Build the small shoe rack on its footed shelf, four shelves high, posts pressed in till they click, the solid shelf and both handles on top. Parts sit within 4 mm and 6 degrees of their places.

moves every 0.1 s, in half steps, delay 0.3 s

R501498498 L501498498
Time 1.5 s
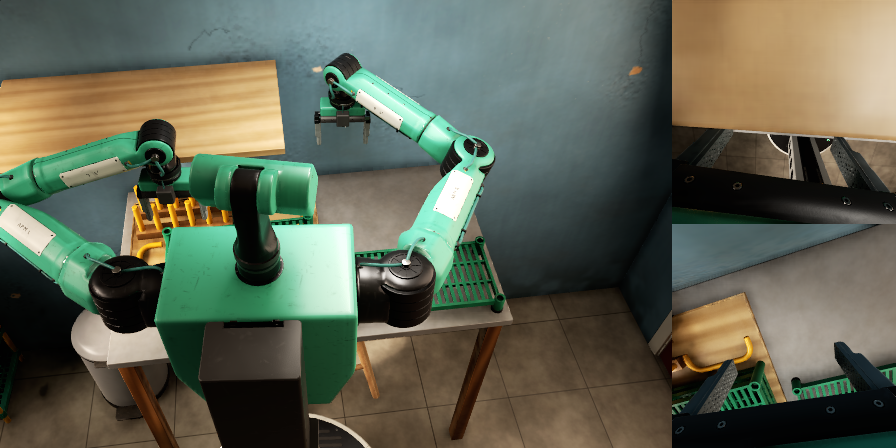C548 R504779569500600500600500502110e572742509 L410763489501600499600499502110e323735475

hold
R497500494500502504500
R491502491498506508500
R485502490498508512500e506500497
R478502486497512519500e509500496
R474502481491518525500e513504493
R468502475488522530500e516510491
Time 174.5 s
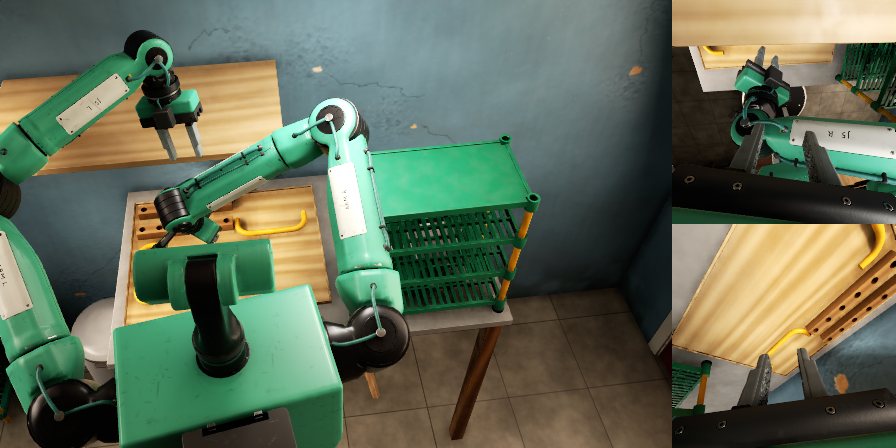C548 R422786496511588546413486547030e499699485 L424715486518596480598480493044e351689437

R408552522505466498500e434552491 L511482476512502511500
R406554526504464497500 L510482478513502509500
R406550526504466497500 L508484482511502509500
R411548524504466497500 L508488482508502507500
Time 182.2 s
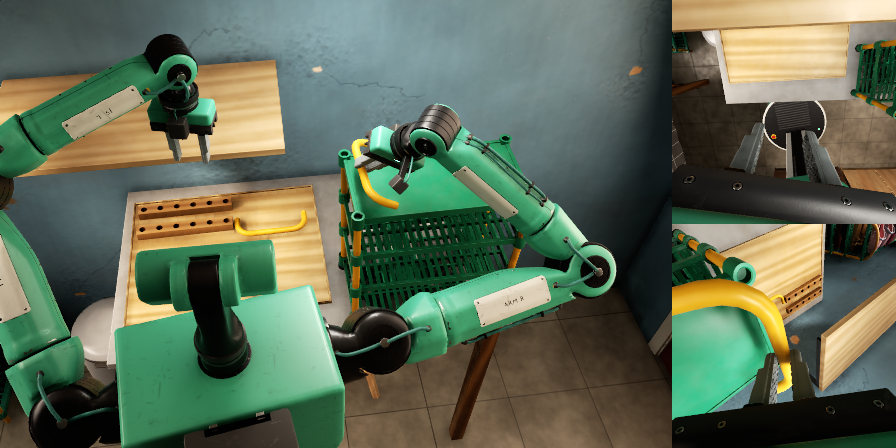C548 R517719485443573538419442489014e610733423 L430707475500600500599500489044e353678430

R594484533492494518500
R594484533492494518500e501514489
R594484533493494521500e500510500 Le505496498
R594482533494494524500
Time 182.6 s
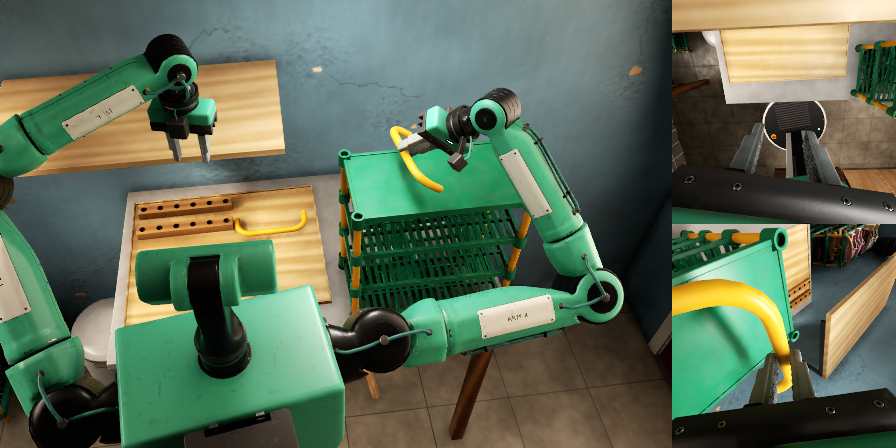C548 R539715492431566529429430489014e612739416 L430707476500600500599500489044e353678430

R594480533494496524500
R594482532495498525500
R594482532497500526500
R595480530496500528500
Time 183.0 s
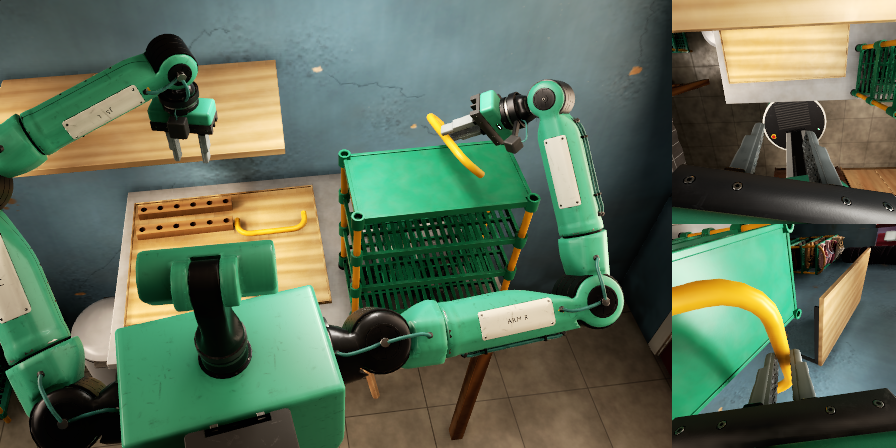C548 R560712500419554523443418490014e612740416 L430707475500600500599500489044e354677429

R595478530497500530500
R589478529497502530500
R580478524498504529500
R563482519498504524500
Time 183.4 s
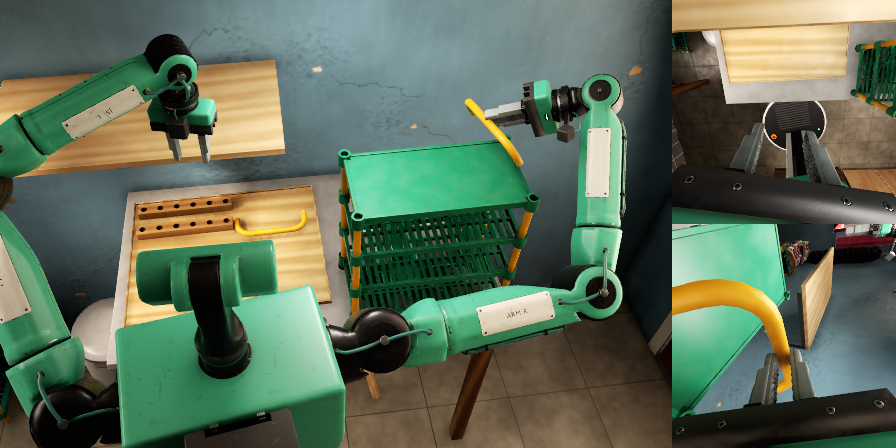C548 R582708507409535521462408492014e611737420 L430707475500600500599500489044e353677429

R545486513499504518500
R522490505500502509500
R504494500
R497496496
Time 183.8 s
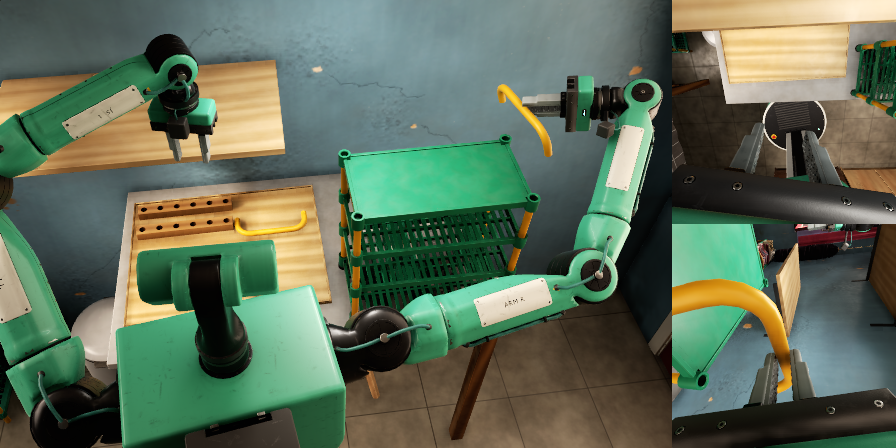C548 R596705511405519523479403493014e610734424 L430707476500600500599500489044e353677429

hold
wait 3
R492496498
hold
hold
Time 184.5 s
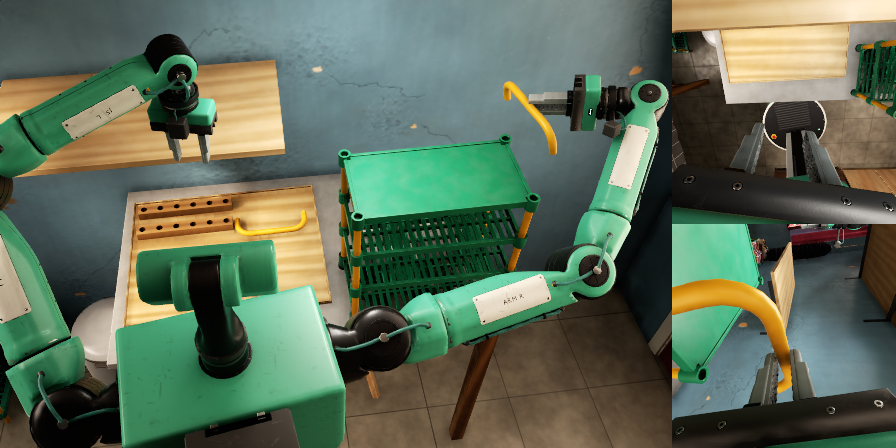C548 R598704512404517523481402493014e609733426 L430707476500600500599500489044e353677429

hold
R500510484499504506500
R499522472498508512500
R502528467496510516500e516542442 Le504500505
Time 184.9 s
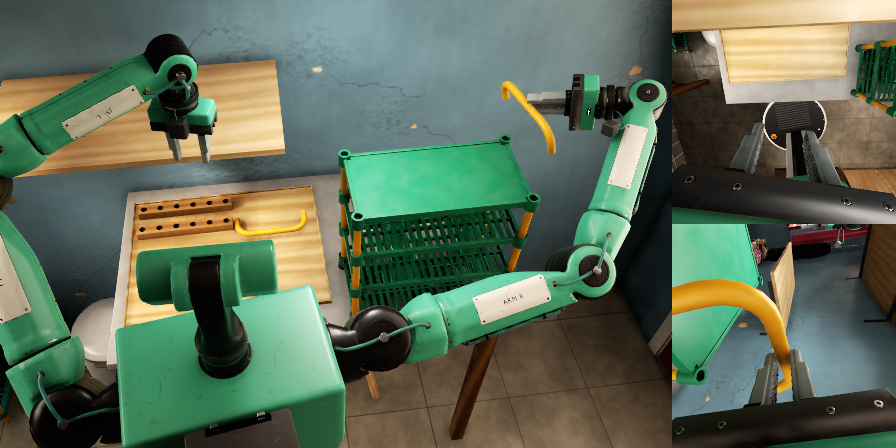C548 R598704512404517523481402494014e610733426 L430707476500600500599500489044e353677429

R501528469495512518500
R499528472496512520500
R500530475496512520500e506546448
R501524478497512519500e501550457
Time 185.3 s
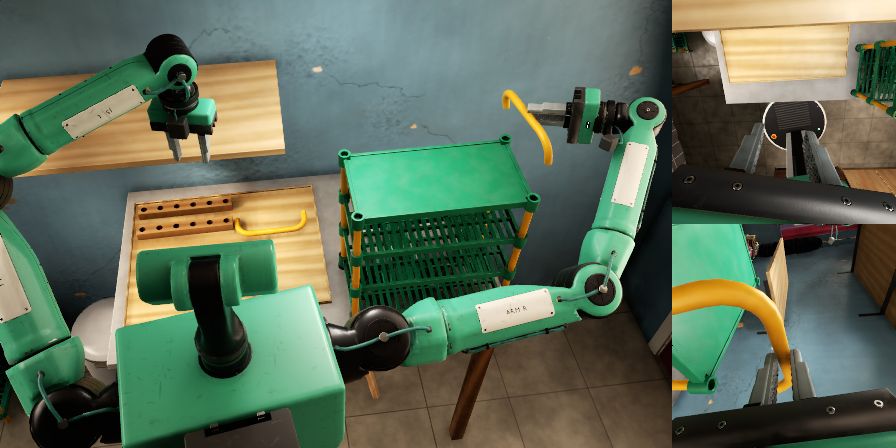C548 R598709507405509529490401497014e613742413 L430707475500600500599500489044e353677429

R501522482496512516500e497550464
R502524485498510512500e496544475
R501526487499504506500e493538487
R499524493499502502500e495526497
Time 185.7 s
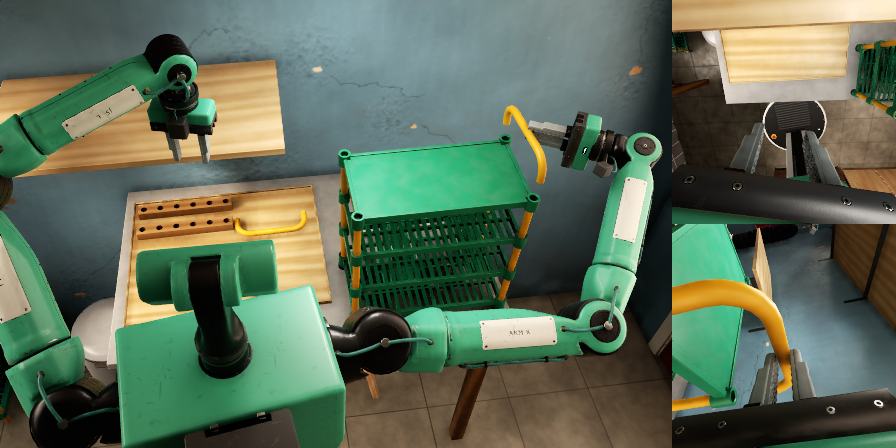C548 R598716503407496538505400500014e613753403 L430707476500600500599500489044e353677429

R497520496e495522502
R497520496e496516503
R498522495e496516503
R500518496e496514503
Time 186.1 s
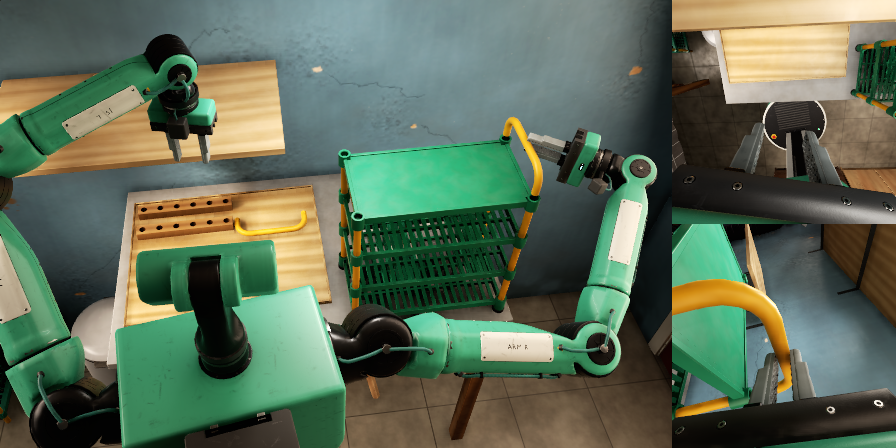C548 R598722502409492541510400501014e612760401 L430707476500600500599500489044e353677430

R499514497e495514504
hold
hold
hold
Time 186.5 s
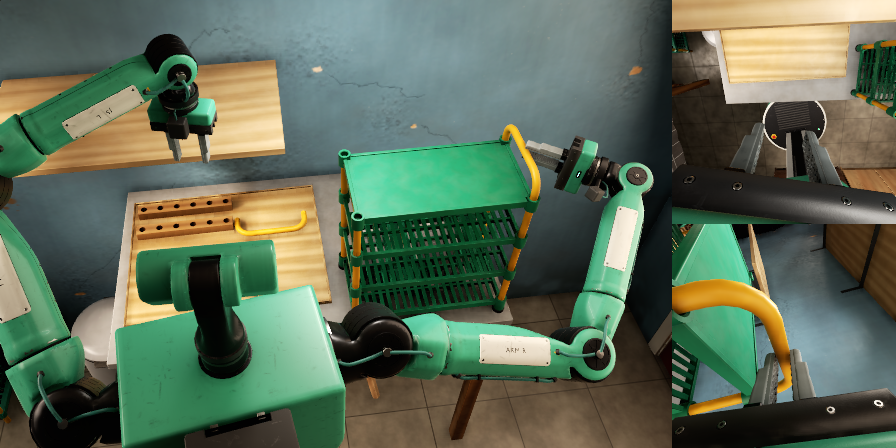C548 R598727502409492541510400501014e611764401 L430707475500600500599500489044e353677429

R499500497500500500522 L499498497500500500486
R499498497e498506508 L499498497
hold
L497502496
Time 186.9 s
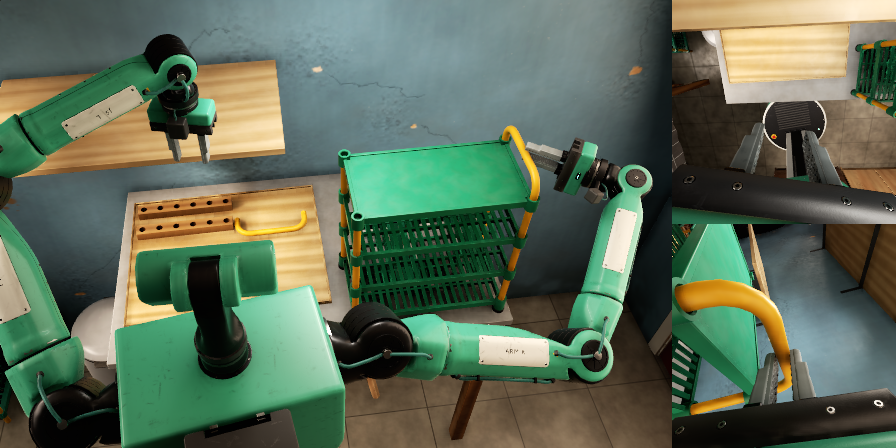C548 R598727502409491541510401501015e611764401 L430707475500600500599500489043e353677430

R498496495 L499518497501494498500
R504496493e498504508 L505540498500486496500
R507498492e498506508 L509566500500478491500
R508500493e499502506 L511584504500474488500
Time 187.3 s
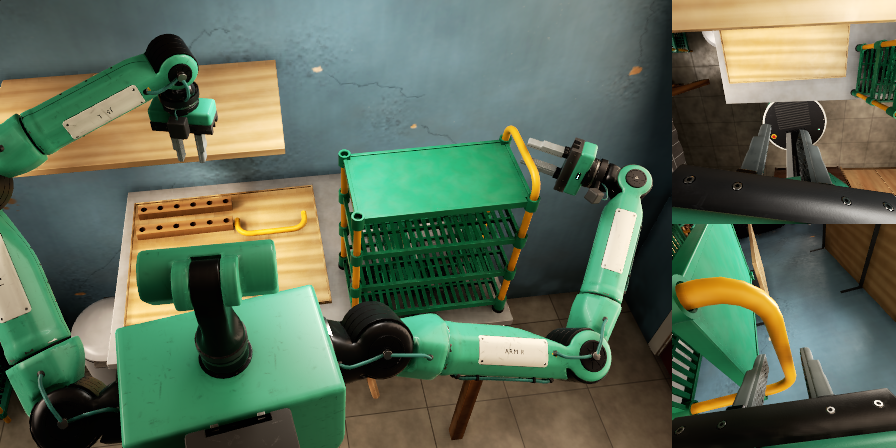C548 R598727502409491541510401501036e610765401 L430707476500600500599500489030e353678430

R508500493 L513596505498470487500
R509498491 L515602506498466487500
R512498491 L515604506498466487500e484542516
R513498489 L517604507499466486500e487540516
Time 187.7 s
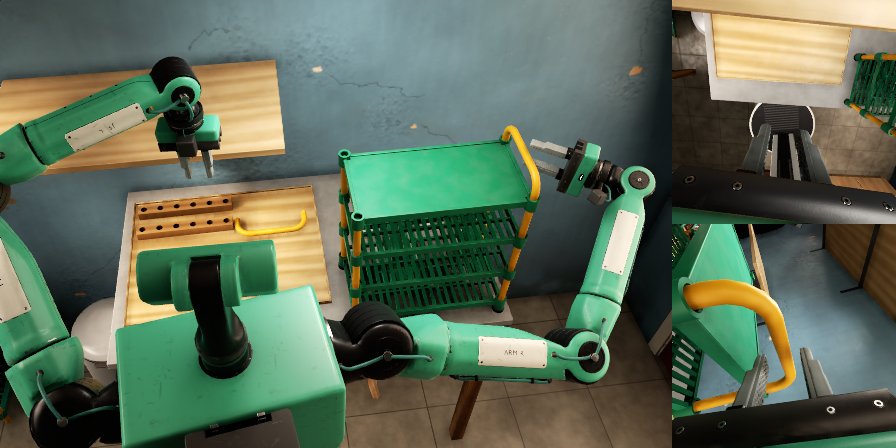C548 R600727501409491541510401501036e610766402 L432723477507600500600493507030e349685433

R515498490 L517602507497466485500e489546519
R515498490 L518602510496468486500e492548523
R516498488 L518602512496468486500e496548523
R518498487 L520602513496466486500e498552524
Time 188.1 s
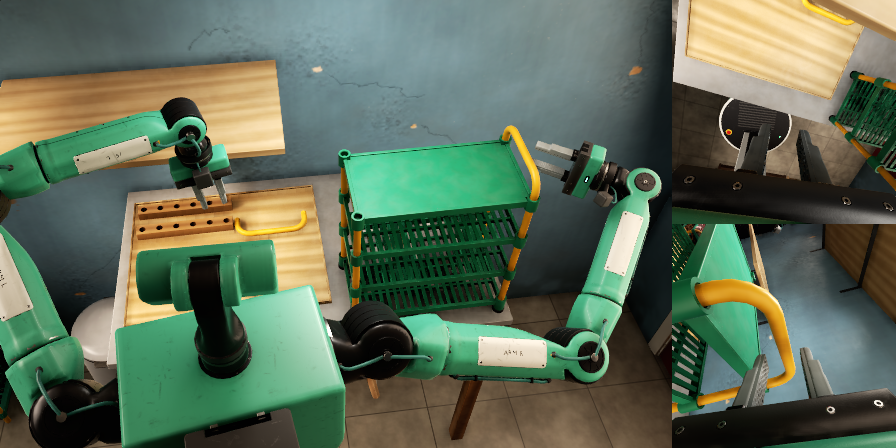C548 R603727499409491541510401501036e610766402 L437746479516599500593485533030e345694436

R520500488 L519600515494468485500e503554524
R518498487 L520600518494468485500
R521498487 L521598523494468485500
R521498487 L521592528494468485500
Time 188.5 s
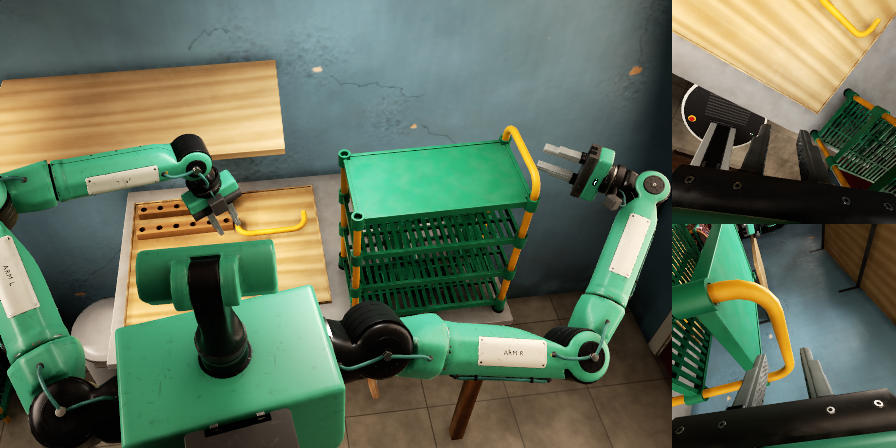C548 R608728497409491541510401501036e610766403 L441769482525597501580478556030e345705441

R521500487 L522590530492466486500
R519500486 L524586536492466486500e525556525
R518500487 L522580542492468486500
R517498489 L523570549491468488500
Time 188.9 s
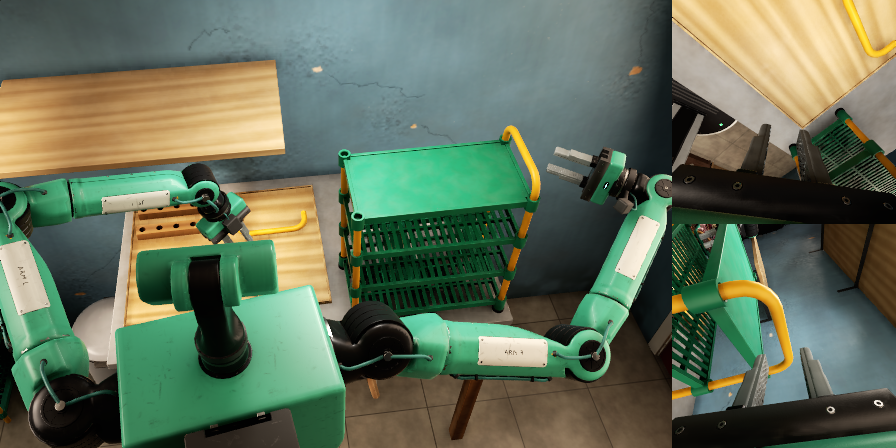C548 R613728495409491541510401501036e610765403 L446790488535594503561475575030e347718447

R516498488 L523558558491468488500
R515498490 L523550565488468489500
R515498490 L523538574487468491500
R512498491 L523528582487466491500
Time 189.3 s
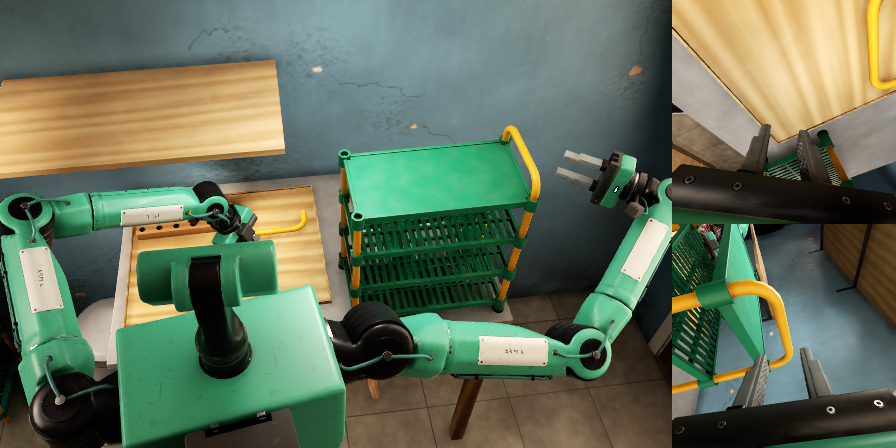C548 R617729493409491541510401501036e611764403 L452808499542591504538478590030e354731451

R512500491 L524516589487466491500
R509498491 L521508594486468492500
R507498492 L521502594486470492500
R507498492 L521496587488474493500
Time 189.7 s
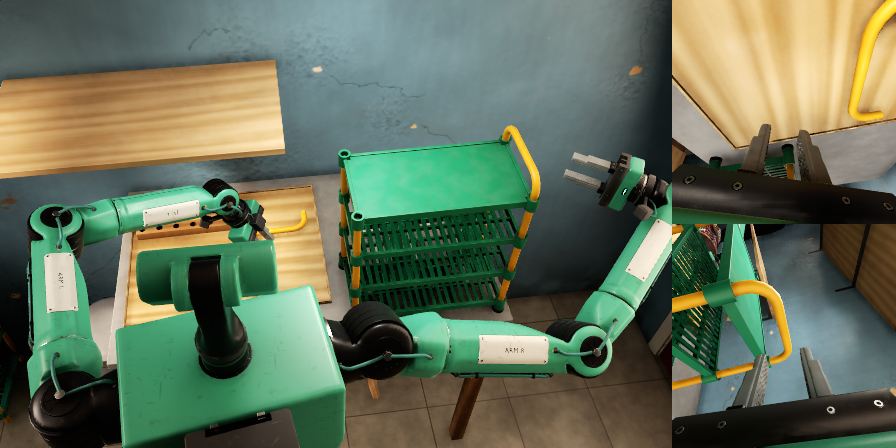C548 R620729492409491541510401501036e611763404 L457816516548588505514487598030e365742456

R507496492 L516492570491480495500
R504496493 L510492549495484497500
L504494525
hold
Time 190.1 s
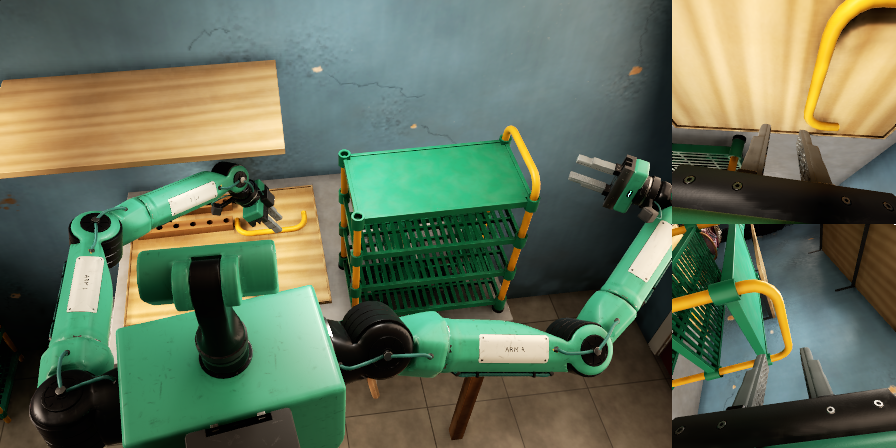C548 R623729491409491541510401501036e611762405 L462818535551586505493498600030e383749459

R497496496
hold
hold
hold
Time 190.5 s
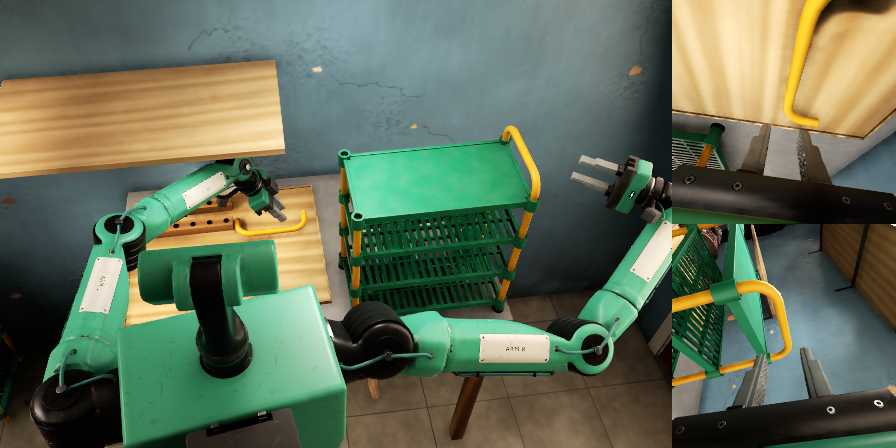C548 R623729490409491541510401501036e611762405 L463818540551586506487501599030e387750459

L497496496
L495496497
L495496497
hold
hold
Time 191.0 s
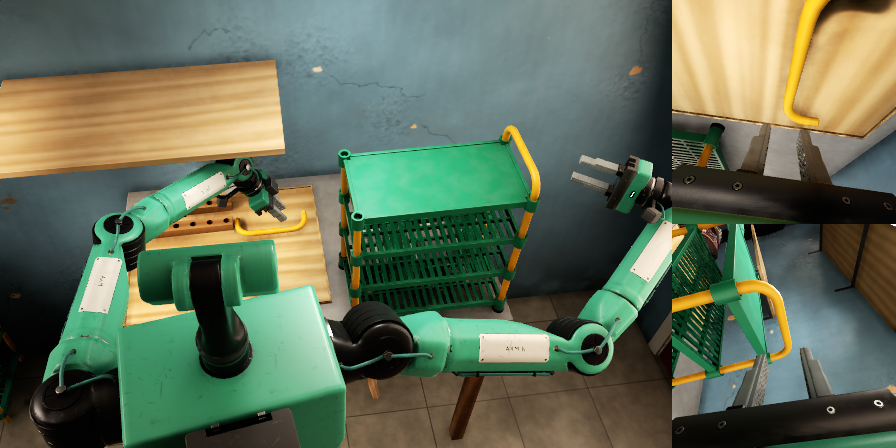C548 R623729490409491541510401501036e611762405 L463817540551586506487500599030e387750459

L480498496
L464498494501498498500
L462502495
L472510496
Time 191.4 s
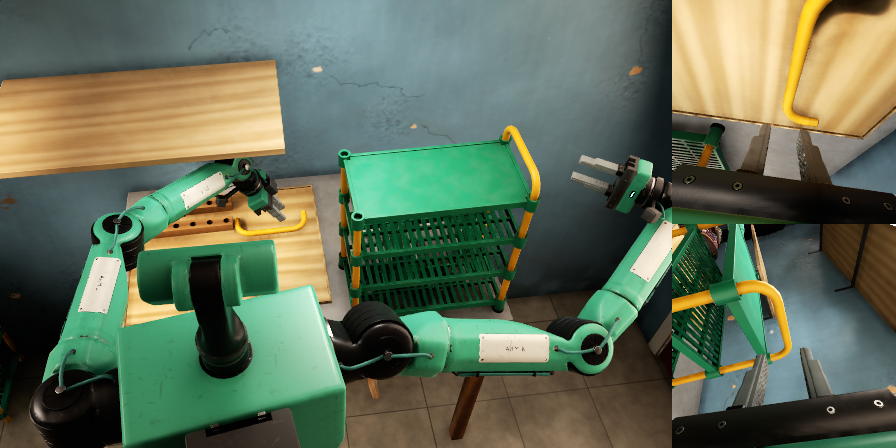C548 R623729490409491541510401501036e611762405 L462817540551586506488500599030e385750459

L489530496
L497546496
L499554497
L496554498
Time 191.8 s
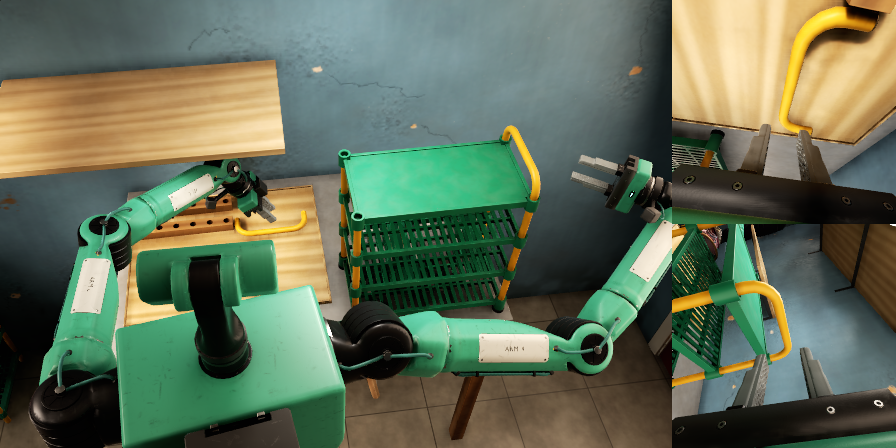C548 R623729490409491541510400501036e611762405 L455819540552585507486500599030e380752458

L499548497
L499538497
L500522496
hold
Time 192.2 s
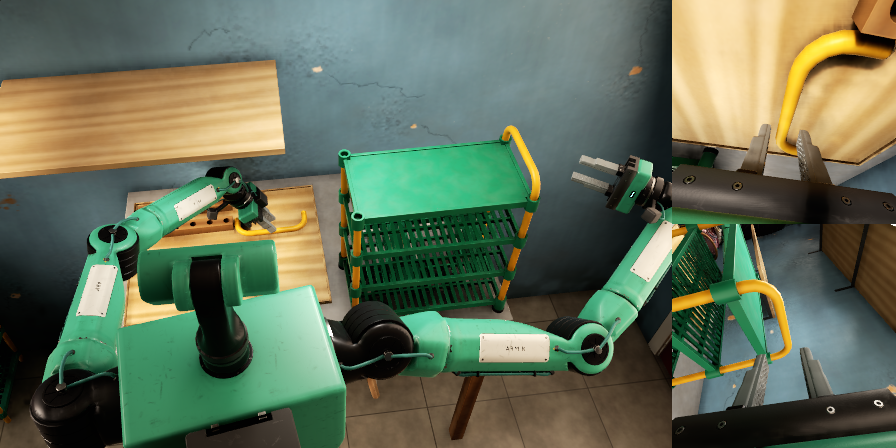C548 R623729490409491541510401501036e611762405 L455832540552585507486500599030e384759457

hold
hold
L499500497500500500470
hold
